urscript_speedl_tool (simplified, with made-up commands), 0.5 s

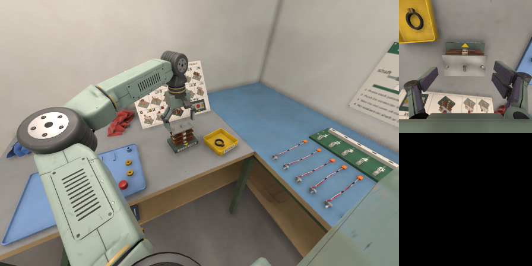R -83 395 526, 0 100 0, -83 0 -55, 110. Base. Camera 1319, 0 65 76, 100 0 0

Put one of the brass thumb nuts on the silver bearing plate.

speedl(in_tool([-0.010, 0.140, -0.047, 0.00, -0.01, -1.02]), a=5)
rq_move(49)
set_base([0.000, 0.000, 0.000])
